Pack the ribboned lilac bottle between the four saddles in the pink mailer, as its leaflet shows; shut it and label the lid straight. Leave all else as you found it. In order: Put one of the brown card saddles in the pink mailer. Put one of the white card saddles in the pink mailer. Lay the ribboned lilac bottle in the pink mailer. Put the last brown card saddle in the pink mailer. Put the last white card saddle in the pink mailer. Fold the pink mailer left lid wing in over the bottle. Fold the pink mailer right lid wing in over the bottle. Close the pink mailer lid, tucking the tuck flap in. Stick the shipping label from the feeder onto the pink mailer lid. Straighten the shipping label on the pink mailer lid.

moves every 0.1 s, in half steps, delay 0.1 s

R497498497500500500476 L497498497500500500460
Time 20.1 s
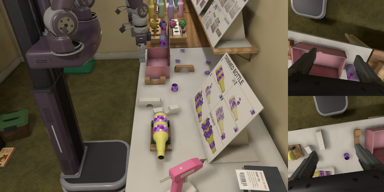C535 R494638528500600499501501600094e465519510 L478641621499600500500500600094e451524598

R505512480500498500500 L505508477500500500460
R517534453500494500500 L517526444500500500467
R529554428500490500500 L529540414500502500500
R537564411501488499500 L537548397
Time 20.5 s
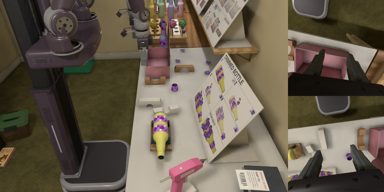C535 R496643522500600499498501600070e468522508 L481645614499600500500500600053e454526596

R538570404501488499500 L538554390
R538572401499488499500 L538554387499502499500
R537572403497488497500 L536554386499504499500
R537570406499488499500 L536554386
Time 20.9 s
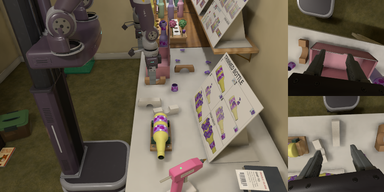C535 R505658502499600500488500599070e481533498 L490657591498600501502499600053e465533586

R533568413499488499500 L535554387497502497500
R529564426499490499500 L535554387
R520558447498494496500 L531550394
R511552471498496496500 L523546409
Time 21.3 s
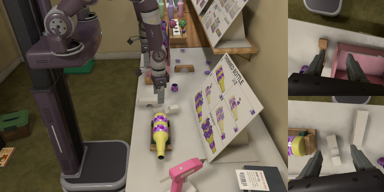C535 R511673485499600500481500598070e490547485 L498669567498600501503499600053e474545570

R503534489 L512544437
R499512499 L502546472
R499500501e503502503 L497534494e503536497
R499498501500500500500 L497514500
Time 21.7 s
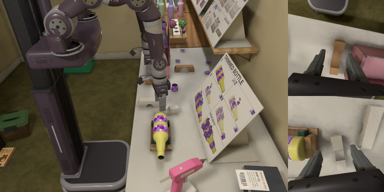C535 R512679482500600500480500598070e493554482 L500679557499600501503499600053e478555561

hold
hold
hold
hold
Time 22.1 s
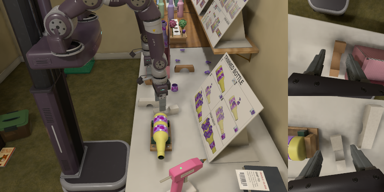C535 R512679482500600500479500598070e493554482 L500679557499600500503500600053e478557561

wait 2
R497496500 L497498500
hold
R499498501
L499498501
R499504501
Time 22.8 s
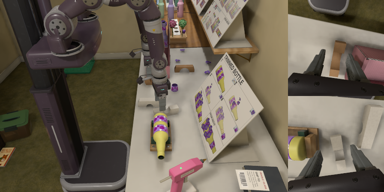C535 R512679482500600500479500598070e493554482 L500679557499600500503500600053e478557561

R496520504
R495538506 L499504501
R495546506 L497528509
R497544503 L496550516
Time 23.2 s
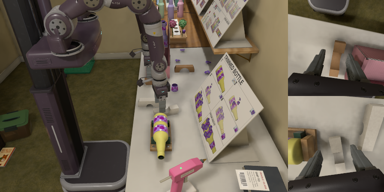C535 R512684483500600500480500598070e494558483 L500680557499600500503500600053e478557561

R499538501 L496556513
R499528499 L496546504
R497514500 L497524500
hold
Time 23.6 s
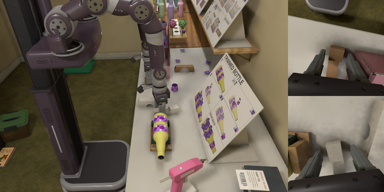C535 R511692483500600500479500598070e495567483 L500691559499600500503500600053e480567562

hold
R497498500500500500460 L499498501500500500460
R500498500500500500460 L499498501500500500460
R500498500500500500460 L500498500500500500465
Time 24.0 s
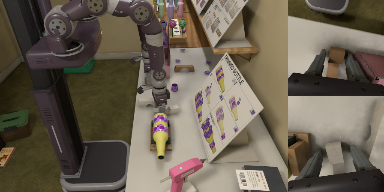C535 R511693483500600500479500598061e495567483 L500692559499600500503500600035e480568562

R497498500500500500466
R497498500
hold
hold
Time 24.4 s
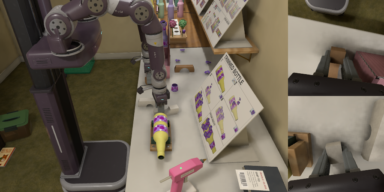C535 R511693483500600500479500598033e495567483 L500692559499600500503500600030e480568562

R499494501 L497494500
R499472501 L497468500
R497446503 L496436499
R492426512 L486414495
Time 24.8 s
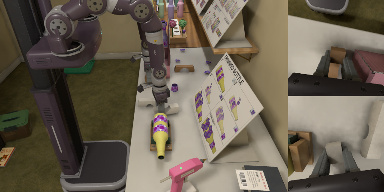C535 R512689483500600500479500598033e495565483 L500687559499600500503500600030e480565562

R485422524 L473406497
R478438540 L460412525
R476458552 L445428558
R479472549 L439450582
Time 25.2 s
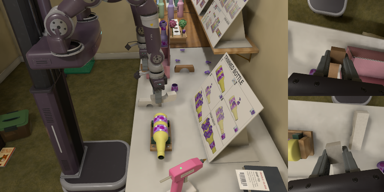C535 R508675490500600500480500598033e491551488 L493669562500600500504500600030e473547564

R483480536 L440466589
R489490520 L444476582
L450482571
L459486555
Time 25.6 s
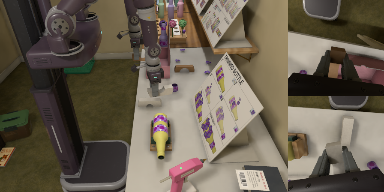C535 R506672497500600500480500598033e489546494 L481662579500600499503501600030e466537576

L469488539
L482494522
hold
hold
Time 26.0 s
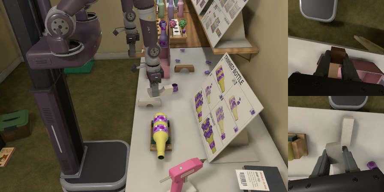C535 R506672496500600500479500598033e489546494 L476660586499600500503500600030e462535583

L497498500
hold
hold
R496498499
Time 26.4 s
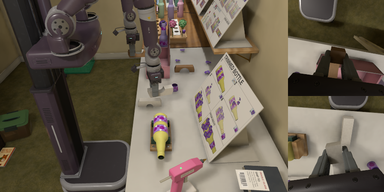C535 R506672496500600500479500598033e489546494 L476660586499600500503500600030e462535583

L497498497
hold
hold
hold
R499498499 B502504499
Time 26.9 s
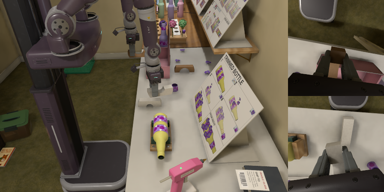C535 R506672496500600500479500598033e488546494 L476660586499600500503500600030e462535583

B507514498
B515527495
B522539493
B525546492
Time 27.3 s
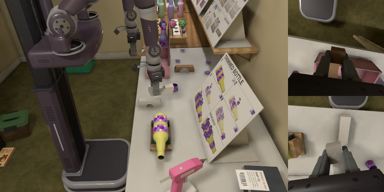C535 R508671500500600501480499598033e491546499 L479660590499600500504500600030e466535588

B525547492
B523542492
B518533494
B511520497
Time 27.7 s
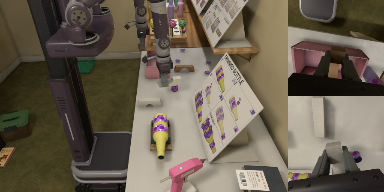C535 R519672519500600499483501598033e501546516 L493661610499600499507501600030e478535606

hold
L494496495501500499500
L496496496
hold
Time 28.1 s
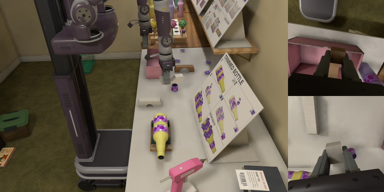C535 R521672523500600500483500599033e504546520 L495660614499600500507501600030e481535610

hold
hold
hold
hold
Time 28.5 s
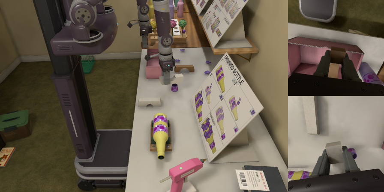C535 R522672522500600500483500599033e504546520 L495660614499600500507500600030e481535610

R475494526500504500500 L516502512
R455488556500508500500 L538506527500498500500
R440484581500512500500 L545510534500496500500
R429484593500516500500 L542512531
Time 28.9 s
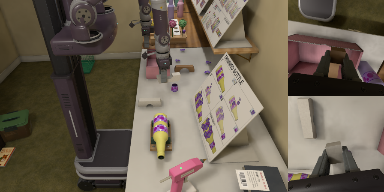C535 R517671528500600500486500599033e502545526 L499661616499600500506500600030e483536612

R425482597500518500500 L527520518501498499500
R432482601500518500500 L511524505
R454484607500514500500 L501516499
R478486617500508500500
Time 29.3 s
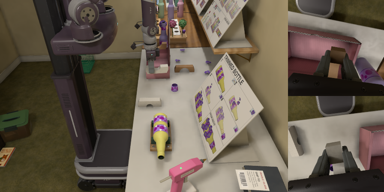C535 R502667549500600500499500600033e493541544 L505665621499600500505500600030e487541615

R503486622500504500500
R517488618501504501500
R524492603
R526498583503502500500
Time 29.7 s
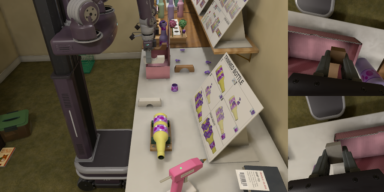C535 R502665574500600499503501600033e485542558 L506666621499600500505500600030e488542615

R520512557
R512522534
R506516514
R502506504
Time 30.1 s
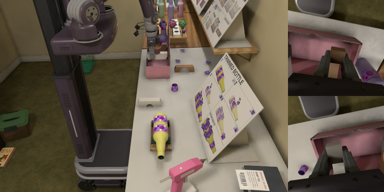C535 R506667586500600499504501600033e484548564 L506666621499600500505500600030e488542615

hold
hold
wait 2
R500496497
L500498497
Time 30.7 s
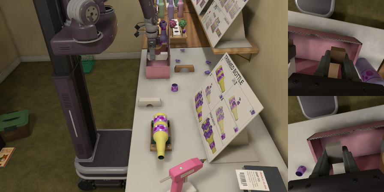C535 R507668588500600500504500600033e484549564 L506666621499600500505500600030e488542615

hold
hold
hold
R497526497 L497524500
R497552497 L499552501
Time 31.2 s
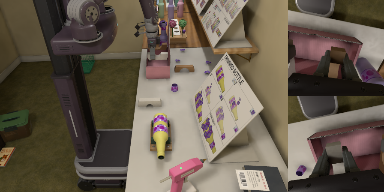C535 R507668588500600500504500600033e484549564 L506666620499600500505500600030e488542615

R500568500 L500568503
R501568499 L501568501
R500560497 L500562497
R500548497 L498552496
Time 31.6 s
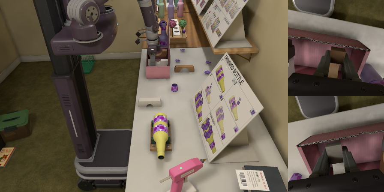C535 R508681588499600499504501600033e486561566 L506679621499600500505500600030e493554617

R499540499 L499542499
R499534499501500499522 L499534499501500499526
R499518499e497524494 L499518499e504518501
R499504499e498508496 L499504499e500508500
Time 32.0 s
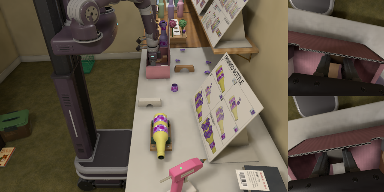C535 R508691588500600500504500600033e487570566 L506690621499600500505500600031e495564617

Le497502500
hold
hold
hold
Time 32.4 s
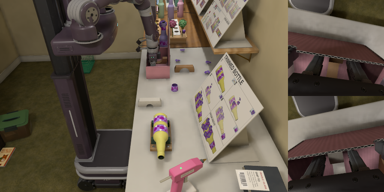C535 R508692588500600500504500600055e487571566 L506690621499600500505500600056e495565617

R499466499 L499468499
R497432497500500500515 L497432497
R494408497 L497410497
R493404490 L494406500500498497539
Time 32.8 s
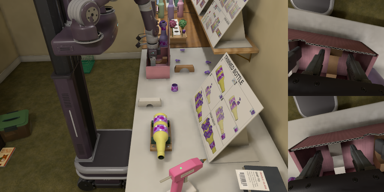C535 R508683588500600500504500600070e486564565 L506681621500600500505500600056e494558616

R490422463 L491426516504496484500e449434501
R485448434e502460486 L487452529509496473500e415464500
R480470410e506454456 L487476546507494460500e436484524
R477488393 L493490565503490448500
